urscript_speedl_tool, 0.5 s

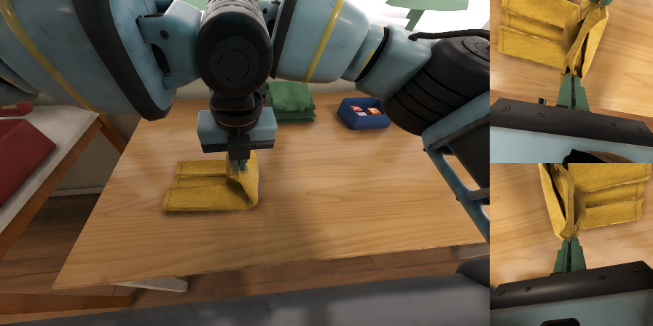R -15 258 332, 0 100 -4, -100 0 -9, 4. L -13 257 212, -1 99 11, 100 0 9, 3. Base. Head -5 50. Camera 419, 0 77 64, 100 0 0

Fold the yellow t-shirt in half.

speedl(in_tool([0.000, 0.000, 0.000, 0.00, 0.00, 0.00]), a=5) # right
rq_move(247) # right
speedl(in_tool([0.000, 0.000, 0.000, 0.00, 0.00, 0.00]), a=5) # left
rq_move(255) # left
set_base([0.003, 0.129, 0.003])
set_head([0.00, 0.00])
